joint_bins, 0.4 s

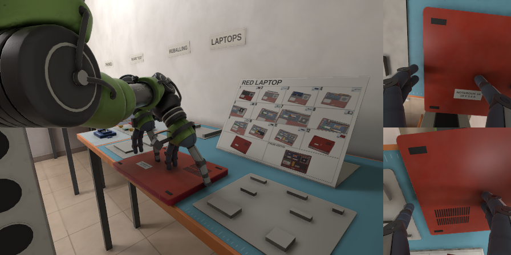R joints -37 -31 120 -37 -105 -57, 262 -175 832, 15 2 -99, -4 100 2, 126, tips 0 -74 145, 12 73 146, -12 73 146. L joints -33 -28 119 34 -69 119, 255 42 833, 1 1 -100, 5 -100 -1, 108, tips 0 63 146, 12 -62 147, -12 -62 147. Torso joints 692. Base. Camera -71 -600 1089, 62 75 -24, 76 -65 -5

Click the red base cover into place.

132 120 139 131 136 128 255 128 128 128 128 128 129 128 128 128 137 124 134 140 126 117 225 128 128 128 128 128 128 128 128 128 128 128 128 128
